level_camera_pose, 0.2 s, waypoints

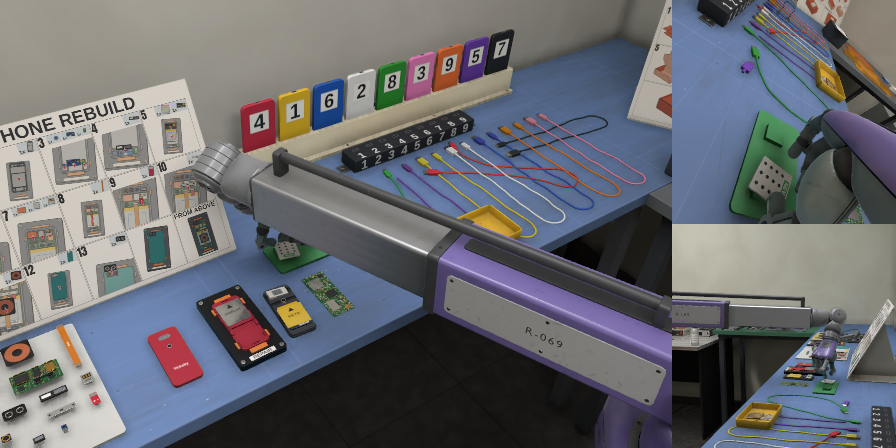R -59 822 947, 1 100 1, 95 -1 31, 21, tips 17 20 105, 17 76 105, 6 36 87, -9 32 78, -18 32 70. Base. Camera 851, 2 63 78, 100 -3 0
R485706487501600501595499531021t500500500i500500500m500500500r500500500l500500500 B500500500

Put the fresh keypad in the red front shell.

R485710487501600501595499531020t500501500i500499501m500500499l500500501
